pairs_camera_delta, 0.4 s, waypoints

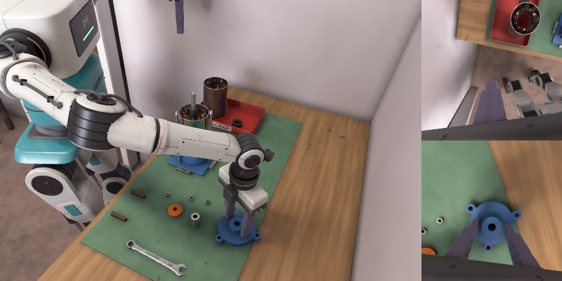R 70 217 811, -2 76 65, 57 55 -61, 56. L -114 -415 1146, -2 76 65, -9 65 -75, 0. Base. Camera 737, 2 -76 -65

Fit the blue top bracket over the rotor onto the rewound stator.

R: position x=+0 y=+5 z=+5 rotation rx=+0.0 ry=+0.2 rz=-0.2 | L: position x=+0 y=+0 z=+0 | base forward=+0 left=+0 turn_left=+0.0
